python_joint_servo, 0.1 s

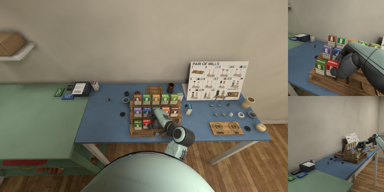R joints 30 -8 132 48 -91 -12, 468 6 137, 12 52 -85, 98 9 19, 13, tips 20 33 148, 21 77 150, 8 54 76, -14 52 67. Torso joints 693. Base. Head 5 50. Camera 107 6 808, 64 5 -77, 8 -100 0
arm.servo_j([0.522, -0.147, 2.312, 0.842, -1.590, -0.204])
arm.gripper.move(0.013)
arm.move_thumb(0.020, 0.033, 0.148)
arm.move_index(0.021, 0.077, 0.150)
arm.move_middle(0.008, 0.054, 0.076)
arm.move_ring(-0.014, 0.052, 0.067)
torso.move(0.693)
base.move(0.000, 0.000, 0.000)
head.move(0.080, 0.879)

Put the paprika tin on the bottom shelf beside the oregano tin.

arm.servo_j([0.520, -0.149, 2.315, 0.834, -1.585, -0.204])
arm.gripper.move(0.000)
arm.move_thumb(0.022, 0.046, 0.145)
arm.move_index(0.022, 0.066, 0.147)
arm.move_middle(0.008, 0.053, 0.076)
arm.move_ring(-0.014, 0.051, 0.068)
